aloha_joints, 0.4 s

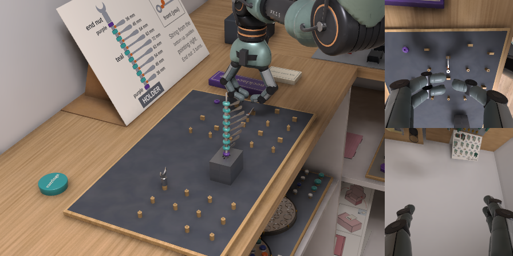R joints 102 139 133 -56 105 129, 103 -431 1647, 79 -46 -39, 52 85 5, 126, tips 0 -75 146, 12 74 147, -12 74 147. L joints 10 2 75 -1 -86 37, 466 267 885, -1 5 -100, -80 -60 -2, 10, tips 0 14 130, 12 -13 131, -12 -13 130. Torso joints 937. Base. Camera -568 797 1537, 80 -30 -53, -38 -92 -5
[0.180, 0.040, 1.305, -0.014, -1.497, 0.637, 0.08, 0.000, 0.014, 0.130, 0.012, -0.013, 0.131, -0.012, -0.013, 0.130, 1.789, 2.420, 2.322, -0.984, 1.834, 2.250, 1.00, 0.000, -0.075, 0.146, 0.012, 0.074, 0.147, -0.012, 0.074, 0.147, 0.937, 0.000, 0.000, 0.000]

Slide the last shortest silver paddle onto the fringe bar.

[0.235, 0.016, 1.135, -0.044, -1.366, 0.569, 0.08, 0.000, 0.014, 0.130, 0.012, -0.013, 0.131, -0.012, -0.013, 0.130, 1.789, 2.420, 2.322, -0.984, 1.835, 2.250, 1.00, 0.000, -0.075, 0.146, 0.012, 0.074, 0.147, -0.012, 0.074, 0.147, 0.937, 0.000, 0.000, 0.000]
